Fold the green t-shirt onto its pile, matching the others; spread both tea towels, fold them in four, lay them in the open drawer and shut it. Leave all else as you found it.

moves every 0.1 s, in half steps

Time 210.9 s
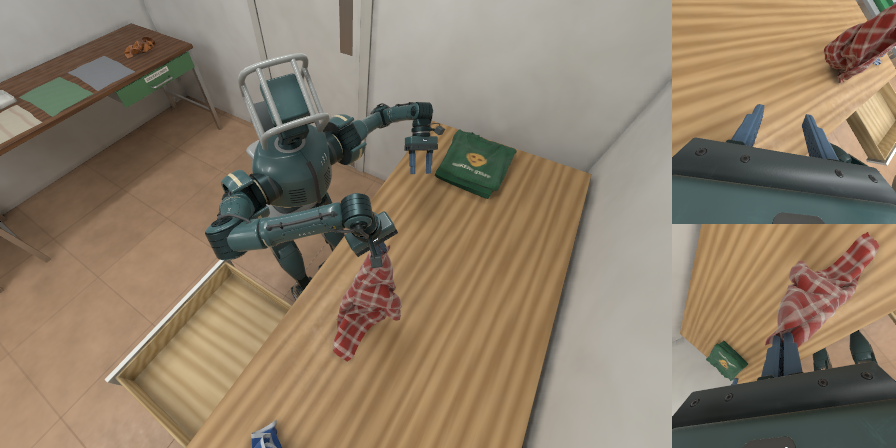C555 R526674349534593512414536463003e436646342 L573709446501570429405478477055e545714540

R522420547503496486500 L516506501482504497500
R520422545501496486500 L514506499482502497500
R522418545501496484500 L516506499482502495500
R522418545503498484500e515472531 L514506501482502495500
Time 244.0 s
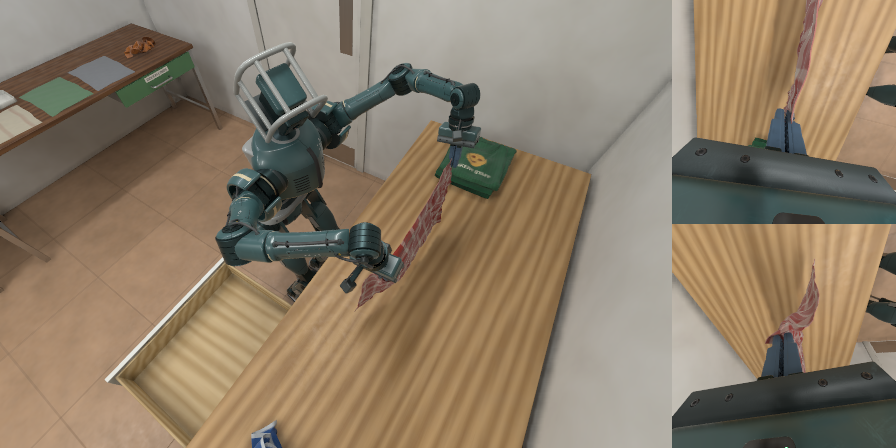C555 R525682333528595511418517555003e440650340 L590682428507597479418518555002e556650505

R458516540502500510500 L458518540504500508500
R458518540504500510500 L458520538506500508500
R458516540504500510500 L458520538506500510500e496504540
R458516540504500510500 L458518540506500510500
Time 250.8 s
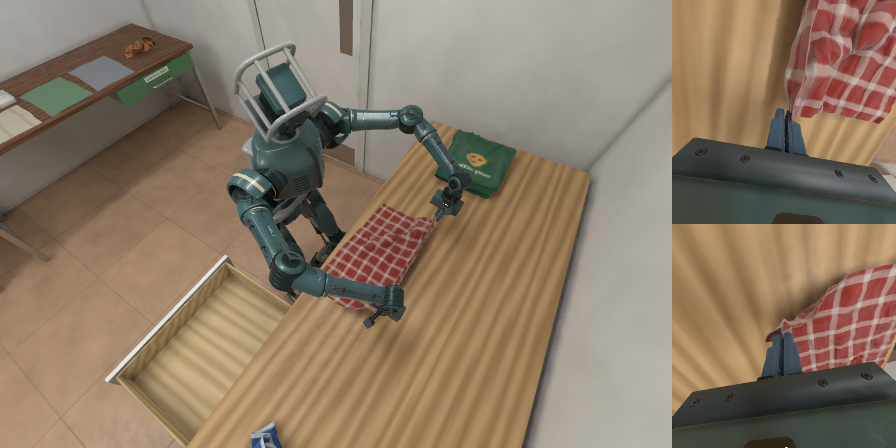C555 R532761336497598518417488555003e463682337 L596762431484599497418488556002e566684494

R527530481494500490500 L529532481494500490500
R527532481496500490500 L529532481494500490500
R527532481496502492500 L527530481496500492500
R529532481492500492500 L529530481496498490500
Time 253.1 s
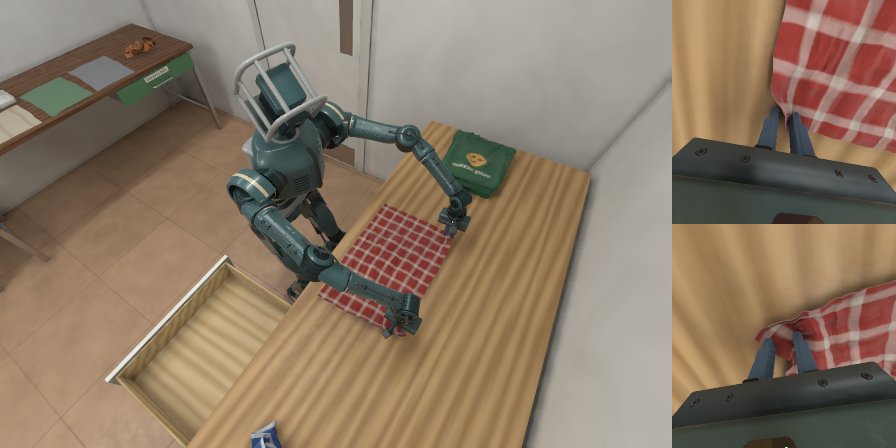C555 R547776325499600500417500556026e481697351 L610777421505600495417508556021e563695479

R508502490 L516500489498500492500
R506502492498500498503 L523498483493500488500
R504500492498500496500 L525500481491500488500
R502500492 L527500483491500488500
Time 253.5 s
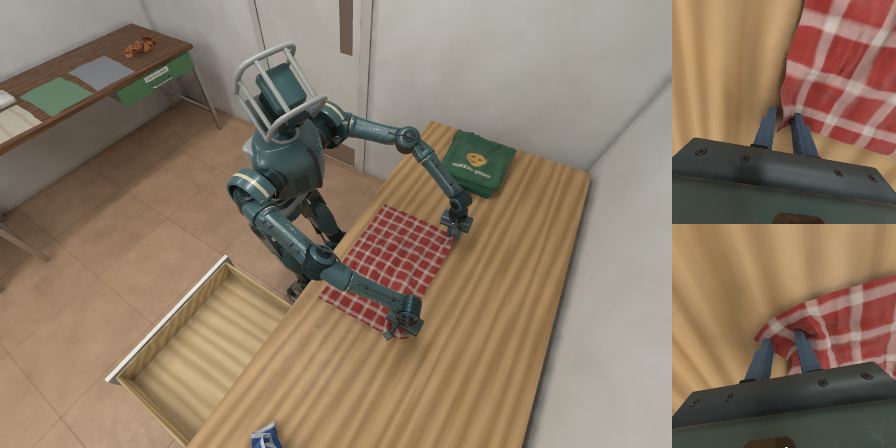C555 R548776324501600499417501556031e482698351 L614777418513599491418515555022e563695477

R502500492498500496500 L527498483491500488500
R504496496 L523494483493500488506
R500476496 L512478491
R498456500500500500503 L500460500500500500511
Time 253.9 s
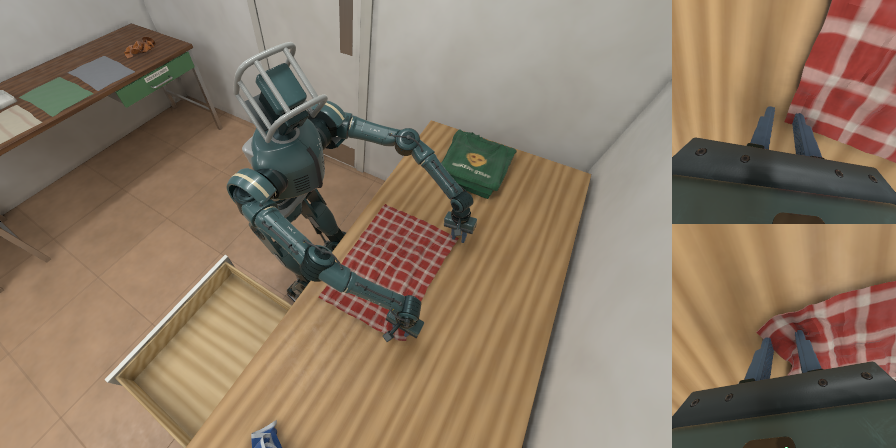C555 R549775323502600498417503556031e481697350 L619775415520597487419523555028e563695477

R496442502 L494446506502500504500
R492444506e481450481 L488446509502500506500e507460516
R477456513e467444471 L473458523504500506500e508454536
R457468524e450444464 L458470540506500508500e514454553
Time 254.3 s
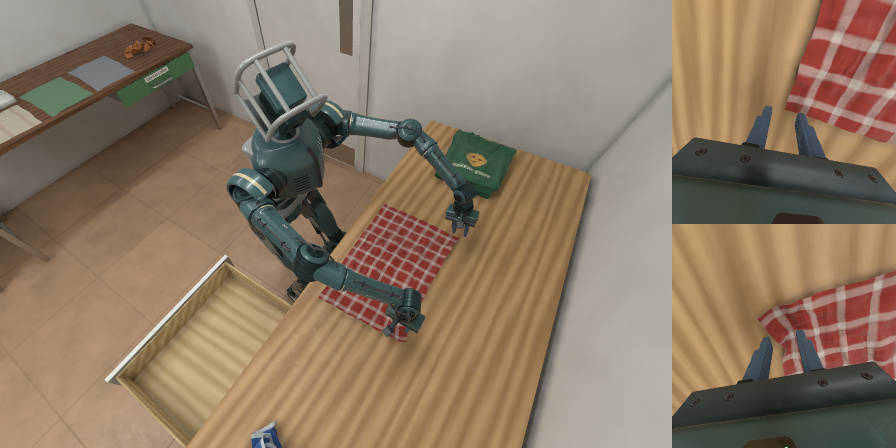C555 R546764324503600498417503556034e476687346 L616765417517598489419520555033e564687481

R447476530 L450478550506500508500e511458562
R447474530e442464464 L450476550504500508500
R447474530502500502500e441476469 L450478550504500510500
R449476530 L450478548506500510500
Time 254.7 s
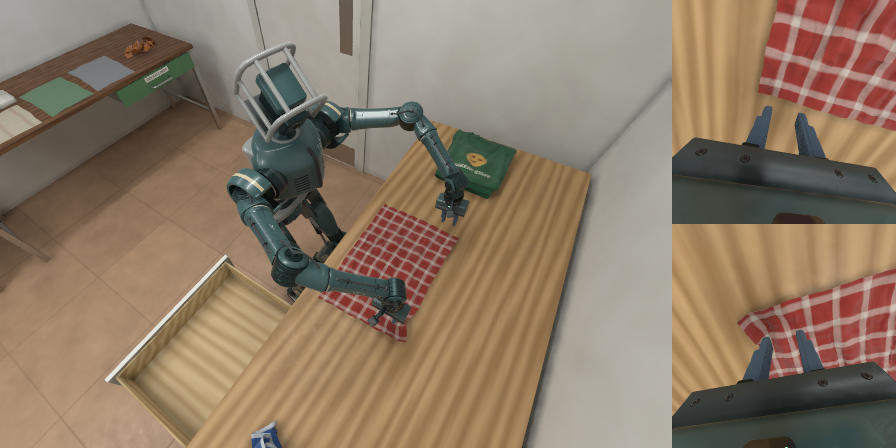C555 R535759330502600498417503556034e464679338 L606760428511599492418514555033e566679494

R449476530 L450476548506500510500
R447476530500500502500 L450476550506500510500
R447476530500500504500 L450478550506500510500
R447476530 L450478548506500508500e492476548
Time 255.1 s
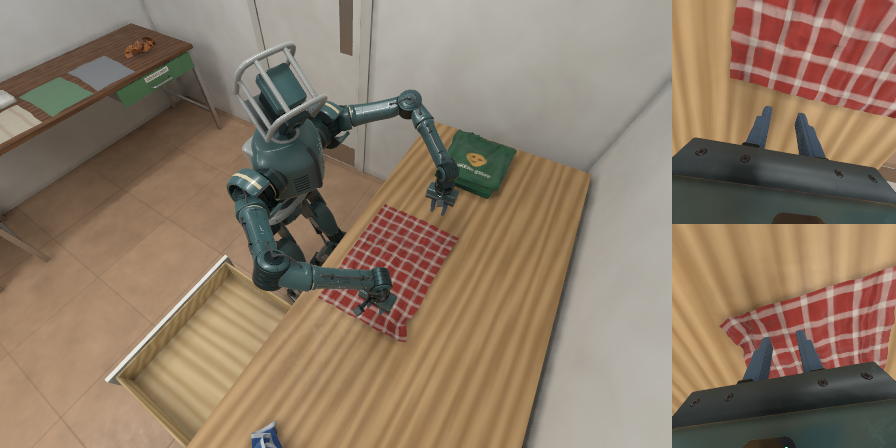C555 R526754335502600499417502556034e453674334 L596755436506600496417507556033e565675505

R449476528502500502500 L450476548506500508500e490474546
R451476526 L452478546506500508500
R469484519 L469486529504500506500
L489496513
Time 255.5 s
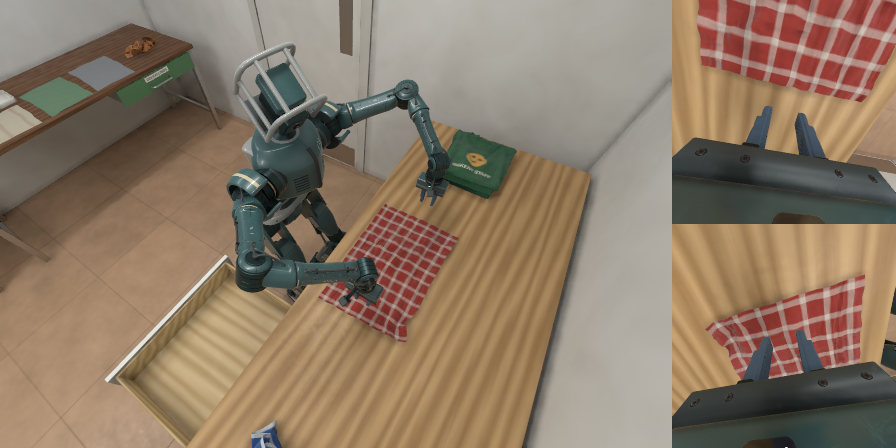C555 R515749342501600499417501556034e445670332 L586750446501600500417501556033e563671514

R500502500 L500500500500500502500
hold
R500504498 L500504498
R500524494 L496524494
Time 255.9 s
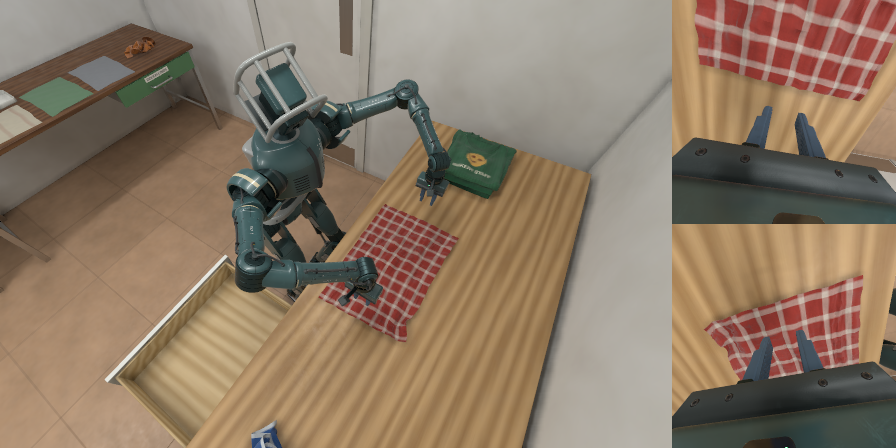C555 R515750342500600500417500556034e445671332 L586751446500600500417500556033e563671514

R502546490 L491546488
R499558486500498502500 L487560485
R499558486e508540494 L487560485e509538482
R499558486e506540496 L487558485e509540482
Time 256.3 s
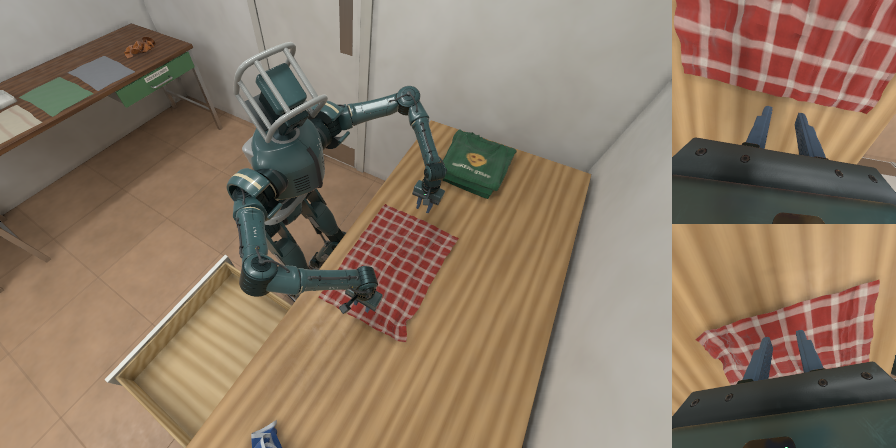C555 R515760339499600500417500555034e447677331 L584761444500600500417500556033e565676510

R499560488502500500500e508534498 L487560485e507534478
R499558486e510528500 L489558484
R499554488e514524501 L489556484
R500534492e510514502 L494534490
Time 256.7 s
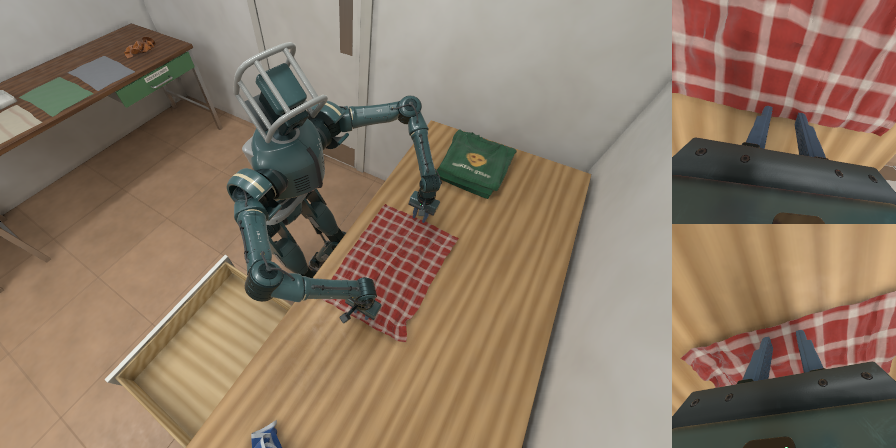C555 R515772336499600500417499555034e449683331 L581773440500600500417500556033e566683505

Re502506500 L496514496
R500500500
hold
hold
